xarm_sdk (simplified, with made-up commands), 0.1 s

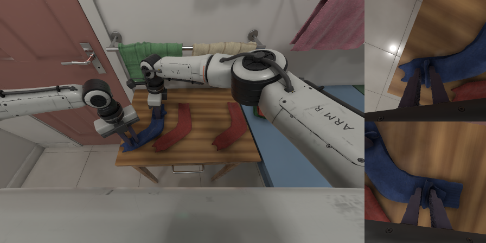R 508 119 838, -1 9 -100, 100 3 -1, 19. L 366 214 838, -7 -5 -100, 57 -82 0, 19. Base. Head 0 56. Camera 141 0 1324, 56 0 -83, 0 -100 0
right.set_servo_cartesian([508.3, 118.8, 838.3, -179.7, -5.1, 91.5])
right.set_gripper_position(123)
left.set_servo_cartesian([365.9, 213.7, 837.6, -179.9, 5.0, 34.9])
left.set_gripper_position(123)
base.move(0.0, 0.0, 0.0)
head.move(0.0, 56.0)

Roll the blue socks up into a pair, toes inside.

right.set_servo_cartesian([512.0, 118.7, 837.8, -179.7, -5.1, 91.6])
right.set_gripper_position(163)
left.set_servo_cartesian([363.8, 216.3, 837.0, -179.9, 4.9, 34.9])
left.set_gripper_position(163)
base.move(-0.2, -0.1, 0.0)
head.move(-0.1, 55.9)
